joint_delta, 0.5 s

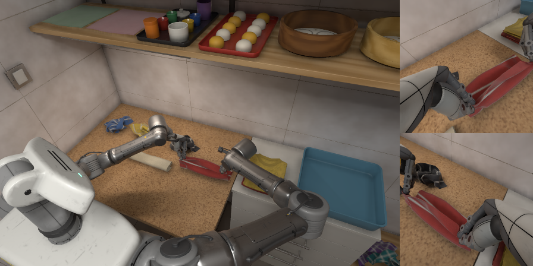R joints 60 54 -74 103 68 -50 61, 643 -141 874, -34 27 -90, 93 23 -29, 0, tips 17 44 135, 26 51 134, 6 55 136, -11 47 60. L joints 41 28 -38 99 45 -84 50, 648 77 875, -33 -23 -92, -94 19 29, 0, tips 17 -40 135, 26 -51 135, 8 -53 136, -12 -46 60. Torso joints 749. Base. Camera -28 -374 1806, 64 33 -69, 41 -91 -5

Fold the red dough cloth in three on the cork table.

R526436495370586468441501t502519493i497493497m499490495r499499500 L549468495365536505477501t503479492i497507497m498510494r500500500 B500500500
